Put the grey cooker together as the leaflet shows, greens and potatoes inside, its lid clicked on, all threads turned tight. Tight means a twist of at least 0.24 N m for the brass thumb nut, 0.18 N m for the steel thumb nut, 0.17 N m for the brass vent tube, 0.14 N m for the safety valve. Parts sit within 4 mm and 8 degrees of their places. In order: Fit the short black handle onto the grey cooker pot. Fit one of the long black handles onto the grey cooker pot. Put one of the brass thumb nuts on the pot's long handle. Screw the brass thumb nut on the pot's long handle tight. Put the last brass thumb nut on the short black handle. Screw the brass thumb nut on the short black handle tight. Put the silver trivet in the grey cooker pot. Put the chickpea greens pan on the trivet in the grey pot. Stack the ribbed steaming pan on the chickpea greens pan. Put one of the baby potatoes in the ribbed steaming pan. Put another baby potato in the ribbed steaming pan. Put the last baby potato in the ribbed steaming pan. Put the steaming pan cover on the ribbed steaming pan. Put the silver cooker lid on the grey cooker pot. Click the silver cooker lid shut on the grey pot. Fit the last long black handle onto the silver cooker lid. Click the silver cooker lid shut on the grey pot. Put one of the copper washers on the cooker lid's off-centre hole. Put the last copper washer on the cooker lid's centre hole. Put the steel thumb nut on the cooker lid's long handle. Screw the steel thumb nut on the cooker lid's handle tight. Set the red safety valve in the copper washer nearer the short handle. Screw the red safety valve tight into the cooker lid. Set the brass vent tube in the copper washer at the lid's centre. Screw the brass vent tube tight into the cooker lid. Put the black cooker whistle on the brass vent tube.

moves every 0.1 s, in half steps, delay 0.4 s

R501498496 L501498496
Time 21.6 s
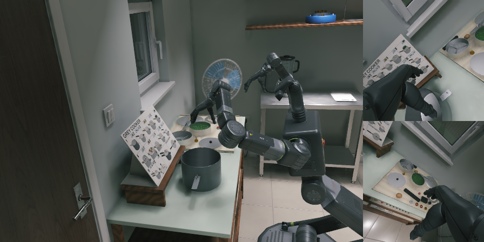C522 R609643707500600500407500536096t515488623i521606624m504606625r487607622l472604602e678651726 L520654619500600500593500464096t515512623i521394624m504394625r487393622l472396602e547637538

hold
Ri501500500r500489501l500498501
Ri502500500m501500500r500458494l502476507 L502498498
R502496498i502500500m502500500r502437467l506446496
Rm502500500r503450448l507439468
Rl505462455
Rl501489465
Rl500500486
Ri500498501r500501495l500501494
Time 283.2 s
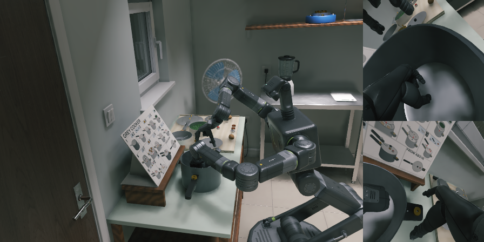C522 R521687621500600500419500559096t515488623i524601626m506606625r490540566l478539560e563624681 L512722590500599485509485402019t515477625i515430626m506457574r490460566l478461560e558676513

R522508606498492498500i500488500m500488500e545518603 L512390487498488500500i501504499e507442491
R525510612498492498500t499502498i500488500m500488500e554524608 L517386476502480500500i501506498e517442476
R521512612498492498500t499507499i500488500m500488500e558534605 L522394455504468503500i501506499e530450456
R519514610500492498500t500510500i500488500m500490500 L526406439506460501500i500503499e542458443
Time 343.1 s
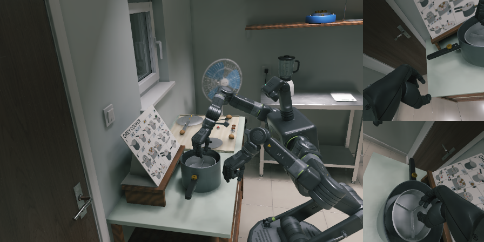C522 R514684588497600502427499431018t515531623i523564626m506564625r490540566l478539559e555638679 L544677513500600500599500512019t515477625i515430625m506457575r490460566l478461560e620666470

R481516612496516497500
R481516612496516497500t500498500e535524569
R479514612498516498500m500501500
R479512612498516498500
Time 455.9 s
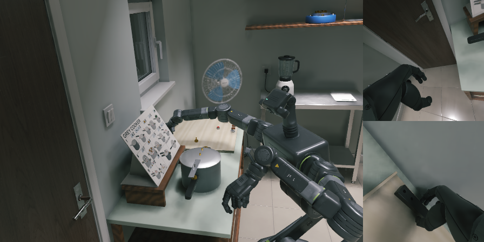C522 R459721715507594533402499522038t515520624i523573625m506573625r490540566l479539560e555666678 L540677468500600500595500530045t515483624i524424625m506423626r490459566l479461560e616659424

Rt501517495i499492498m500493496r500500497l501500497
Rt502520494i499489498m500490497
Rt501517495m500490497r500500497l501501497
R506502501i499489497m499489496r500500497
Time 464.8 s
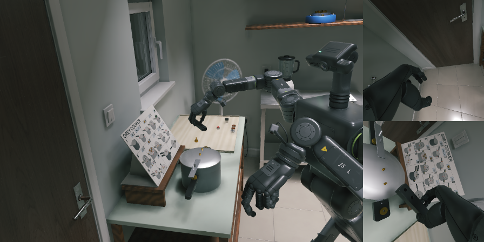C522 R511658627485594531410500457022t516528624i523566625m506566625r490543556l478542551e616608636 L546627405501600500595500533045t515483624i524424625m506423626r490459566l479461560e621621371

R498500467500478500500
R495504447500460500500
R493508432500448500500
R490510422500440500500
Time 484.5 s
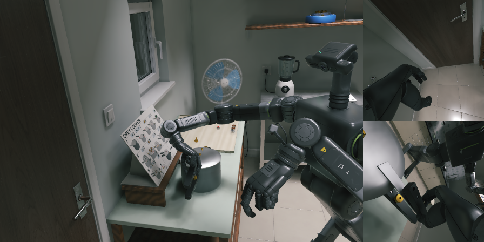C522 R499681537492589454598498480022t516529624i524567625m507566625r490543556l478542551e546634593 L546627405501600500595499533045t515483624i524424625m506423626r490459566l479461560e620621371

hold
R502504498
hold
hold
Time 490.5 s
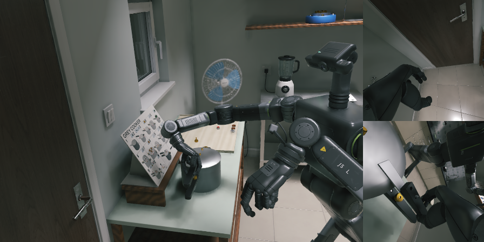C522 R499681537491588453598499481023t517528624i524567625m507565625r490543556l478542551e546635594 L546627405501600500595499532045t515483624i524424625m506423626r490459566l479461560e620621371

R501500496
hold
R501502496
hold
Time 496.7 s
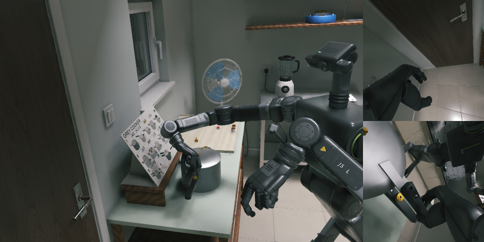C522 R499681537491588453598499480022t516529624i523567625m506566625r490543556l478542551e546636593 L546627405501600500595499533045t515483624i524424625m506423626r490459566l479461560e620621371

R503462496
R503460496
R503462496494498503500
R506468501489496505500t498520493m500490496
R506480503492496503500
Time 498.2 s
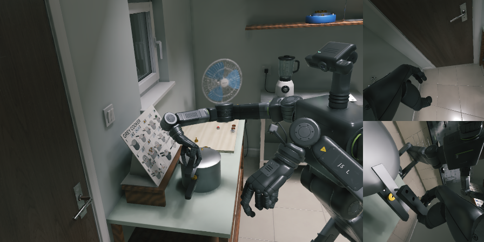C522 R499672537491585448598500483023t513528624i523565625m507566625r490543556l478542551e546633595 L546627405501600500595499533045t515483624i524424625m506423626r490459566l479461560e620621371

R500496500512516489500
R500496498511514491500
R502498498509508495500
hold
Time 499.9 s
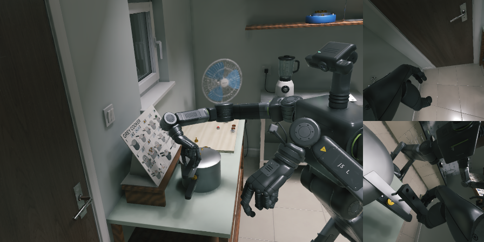C522 R499672537492590457596495472023t515528624i523566625m506566625r490543556l478542551e546633594 L546627405501600500595499533045t515483624i524424625m506423626r490459566l479461560e620621371

R502510500500498498500
R502510500
R502510498500500500500
R502508500
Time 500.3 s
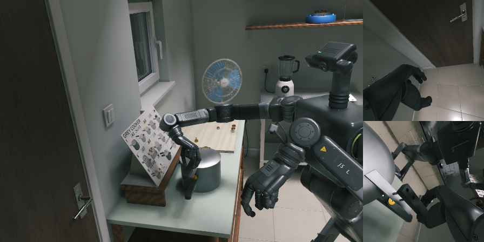C522 R499673537493590456596495473023t515528624i523566625m506566625r490543556l478542551e545633593 L546627405501600500595500533045t515483624i524424625m506423626r490459566l479461560e620621371

R502508500
R502508500
R502510500
R502510500
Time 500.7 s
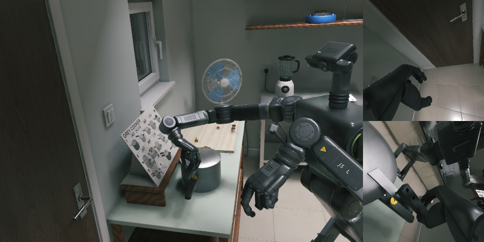C522 R499676537494590456596494474023t515528624i523566625m506566625r490543556l478542551e545634593 L546627405501600500595499533045t515483624i524424625m506423626r490459566l479461560e620621371

R504510501
R504508501
R502508502
R502510502
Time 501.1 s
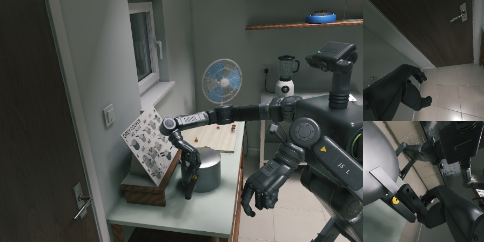C522 R499678537494590456596494474023t515528624i523566625m506566625r490543556l478542551e545635593 L546627405501600500595500533045t515483624i524424625m506423626r490459566l479461560e620621371

R502508502t504521493i499490497
hold
R502496500
hold
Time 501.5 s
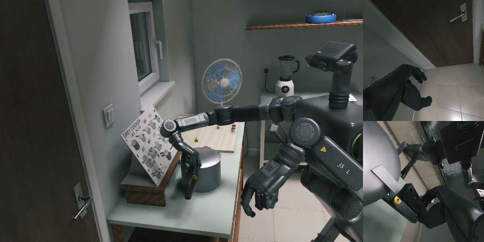C522 R499680537494590456596494474023t515528624i523566625m506566625r490543556l478542551e546636592 L546627405501600500595499533045t515483624i524424625m506423626r490459566l479461560e620621371

hold
R502500502
hold
hold
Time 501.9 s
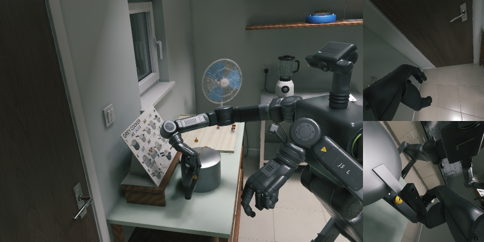C522 R499681537494590456596494474023t515528624i524566625m506566625r490543556l478542551e546637592 L546627405501600500595500533045t515483624i524424625m506423626r490459566l479461560e620621371

R502486500
R502472502
R502462502494500503500
R504462503485500506500
R506468503477500509500
R506478503474502511500
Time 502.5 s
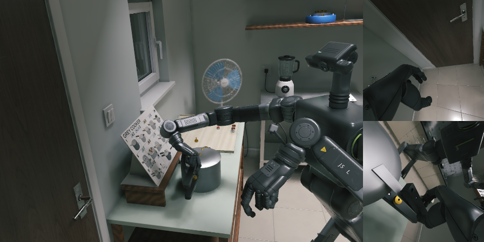C522 R499680537494590456596494474023t515528624i524566625m506566625r490543556l478542551e546636592 L546627405501600500595499533045t515483624i524424625m506423626r490459566l479461560e620621371

R504486501481502507500
hold
hold
hold
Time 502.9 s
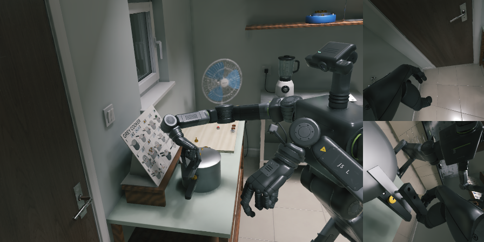C522 R499673537491585449596495474022t517528624i524566625m506565625r490543556l478542551e547635596 L546627405501600500595499532045t515483624i524424625m506423626r490459566l479461560e620621371

R502498500
hold
hold
Rt501521493m500490496
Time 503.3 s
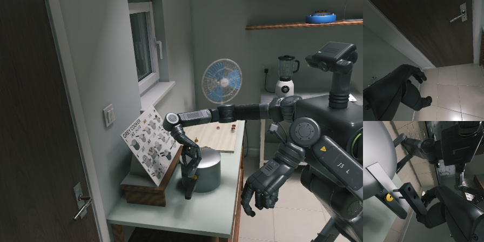C522 R499672537487580442596496474022t517528624i524566625m506565625r490543556l478542551e549636598 L546627405501600500595500533045t515483624i524424625m506423626r490459566l479461560e620621371

hold
hold
R502496498508496499500
R502494498514492500500
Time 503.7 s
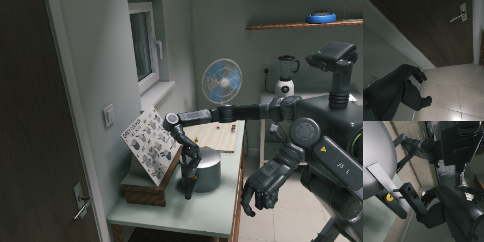C522 R499672537488580442596496474022t517528624i524566625m506565625r490543556l478542551e549636598 L546627405501600500595499532045t515483624i524424625m506423626r490459566l479461560e620621371

R503494496516492500500
R502494498514494500500
R502494500510496499500
hold
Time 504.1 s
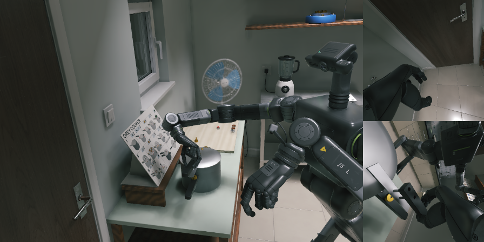C522 R499672537489582444597496475023t517528624i524566625m507565625r490543556l478542551e549636598 L546627405501600500595500533045t515483624i524424625m506423626r490459566l479461560e620621371

R502498500
hold
hold
Rt500521493
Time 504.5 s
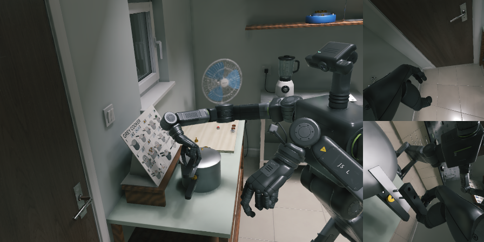C522 R499671537491587451598498479023t517528624i524566625m507565625r490543556l478542551e546634595 L546627405501600500595499533045t515483624i524424625m506423626r490459566l479461560e620621371

hold
hold
hold
R502500500
R502504500
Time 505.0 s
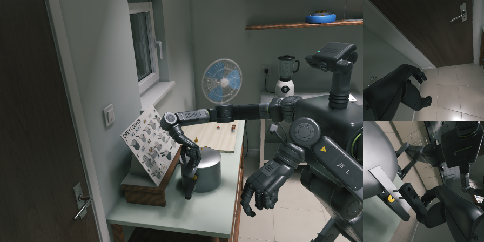C522 R499671537491587451598498479022t516528624i524566625m507566625r490543556l478542551e546634594 L546627405501600500595499533045t515483624i524424625m506423626r490459566l479461560e620621371

R502508498500502500500
R502510498
R502510500
R502510500
R502508500
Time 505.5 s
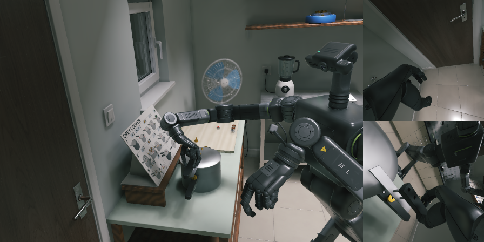C522 R499672537491587451598498479022t516528624i524566625m507566625r490543556l478542551e546634594 L546627405501600500595499533045t515483624i524424625m506423626r490459566l479461560e620621371

R502508500
R502510500
R502510500
R502510500
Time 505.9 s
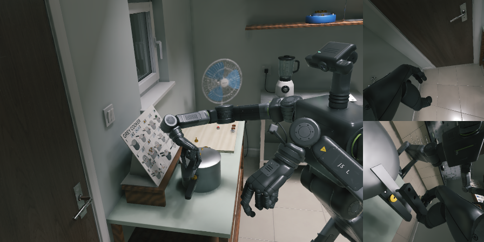C522 R499675537491587451598498478022t516528624i524566625m507566625r490543556l478542551e546635594 L546627405501600500595499533045t515483624i524424625m506423626r490459566l479461560e620621371

R502510500
R502510500
R502508500
R502508500
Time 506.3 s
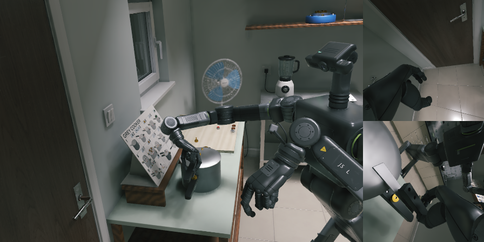C522 R499677537491587451598498478022t516528624i524566625m507566625r490543556l478542551e547636594 L546627405501600500595499533045t515483624i524424625m506423626r490459566l479461560e620621371

R502508500e500496500
R502506500
hold
R502500500
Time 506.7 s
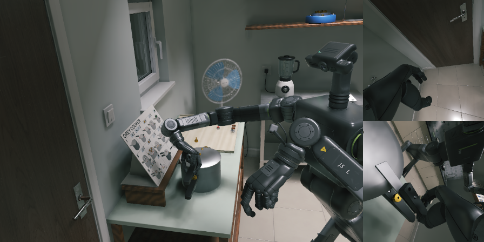C522 R499679537491587451598498478022t516528624i524566625m507566625r490543556l478542551e547637594 L546627405501600500595499533045t515483624i524424625m506423626r490459566l479461560e620621371

hold
hold
Rt501516495i499492498m499492497
Rt500505498i500497499m500497499
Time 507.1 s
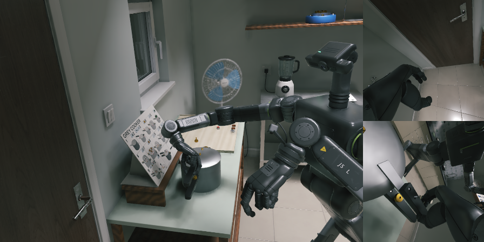C522 R499681537491587451598498478022t516528624i524566625m507566625r490543556l478542551e547637594 L546627405501600500595500532045t515483624i524424625m506423626r490459566l479461560e621621371

Rt500499500i500501500m500501500
Rt500499500i500501500m500501500
Rt500499500i500502500m500502500
Rt500498500i500502500m500502500
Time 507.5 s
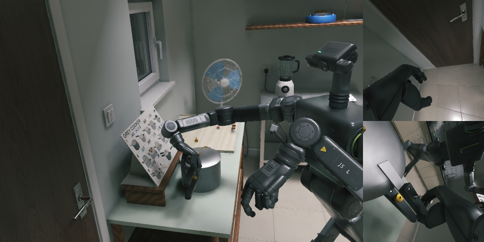C522 R499681537491587451598498478023t516528624i524566625m507566625r490543556l478542551e547637594 L546627405501600500595499533045t515483624i524424625m506423626r490459566l479461560e621621371

Rt500494500i500506500m500506500r500499501l500499501
Rt500493500i500506500m500506500r500499502
Ri500504500r500498506l500499504
Rt499498500r500499504
Rr500499506l501499506
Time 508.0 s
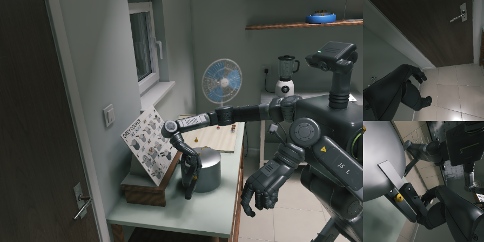C522 R499681537491587451598498478029t516525624i524569625m507569625r490543556l478542551e547637594 L546627405501600500595499533045t515483624i524424625m506423626r490459566l479461560e621621371

Rr500499505
Rl501499504
hold
hold
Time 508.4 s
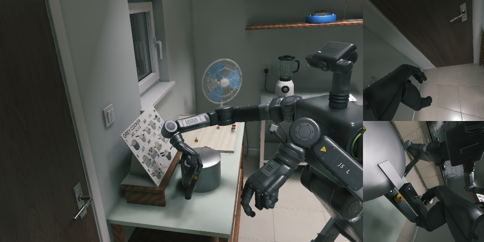C522 R499681537491587451598498478040t515519624i524574625m507574625r490541561l478540555e547637594 L546627405501600500595499532045t515483624i524424625m506423626r490459566l479461560e621621371

hold
R502494500
R504478499502504500500
R505464495502510500500
R508464485504528499500
R511472475508548497500
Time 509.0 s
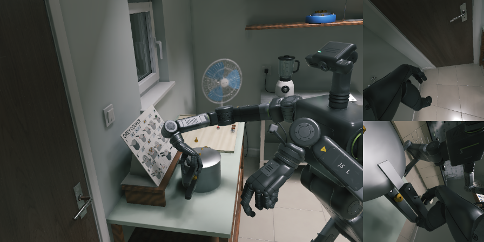C522 R499681537491587451598498478040t515519624i524574625m507574625r490540566l479539559e547637594 L546627405501600500595499533045t515483624i524424625m506423626r490459566l479461560e621621371

R514478468511560495500
R515478466509564495500
R515480464507566493500e525484538
R513480465507566491500
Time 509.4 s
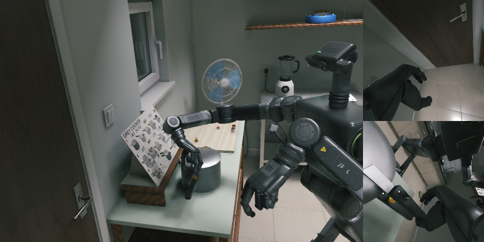C522 R499676535485588455594498465040t515519624i524574625m507574625r490540566l479539559e548636597 L546627405501600500595499532045t515483624i524424625m506423626r490459566l479461560e621621371

R513482463507566491500
R513482463505568491500
R513480463503566490500
R511480465503566490500
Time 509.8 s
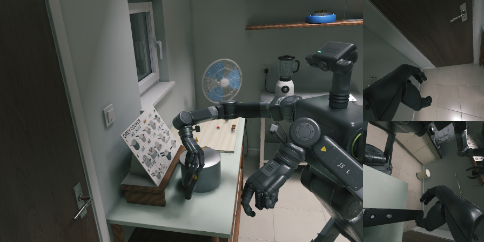C522 R501672529472592472569499427040t515519624i524574625m507574625r490540566l479539559e553634605 L546627405501600500595499533045t515483624i524424625m506423626r490459566l479461560e621621371

R511480465502566488500
R511480465500566488500
R509480465500566488500
R509482467499566490500e479486477
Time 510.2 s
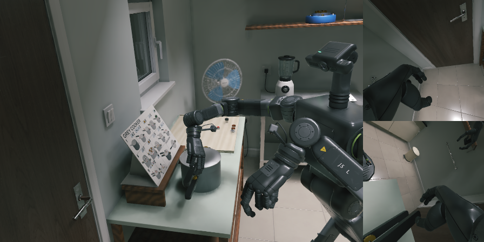C522 R503669522470595490528499404040t515519624i524574625m507574625r490540566l479539559e556631608 L546627405501600500595499533045t515483624i524424625m506423626r490459566l479461560e620621371

R509482467497566490500e477486475
R511480467495566489500
R511480467493568489500
R508482469493568491500
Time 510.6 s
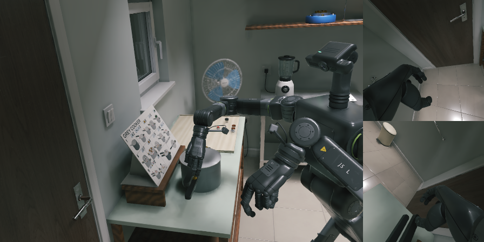C522 R505665515477597504481500402040t515519624i524574625m507574625r490540566l479539559e554628607 L546627405501600500595499533045t515483624i524424625m506423626r490459566l479461560e620621371

R508482469491566493500
R508480469491566493500
R510480469491566493500
R510482471491566495500e470490439
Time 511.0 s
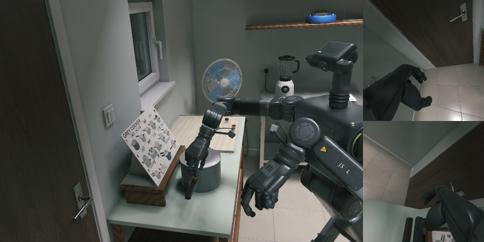C522 R507662509488599510438500421040t515519624i524574625m507574625r490540566l479539559e548626600 L546627405501600500595499533045t515483624i524424625m506423626r490459566l479461560e620621371

R510484473490562497500e474488440
R509484475490558497500
R509486481492546497500
R506490487494532499500
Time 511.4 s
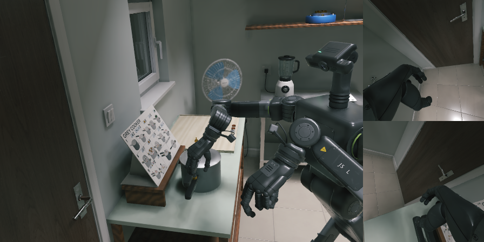C522 R509658502497600507409500458040t515519624i524574625m507574625r490540566l479539559e542626588 L546627405501600500595499533045t515483624i524424625m506423626r490459566l479461560e620621371

R503494494
R502498500500504500500
hold
R502498502500500500500
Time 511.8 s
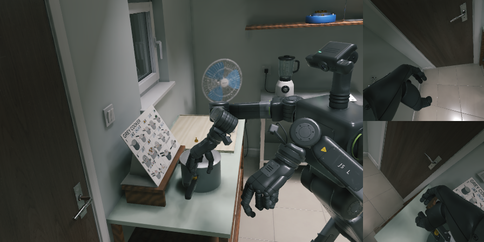C522 R510656497500600501400500494040t515519624i524574625m507574625r490540566l479539559e537625577 L546627405501600500595500533045t515483624i524424625m506423626r490459566l479461560e620621371

hold
Rt500499500i499502500m500499500
Rt500493502i498510502m499490495
Rt500482502i495521502m498478479
Rt500474499i493523499m499472461
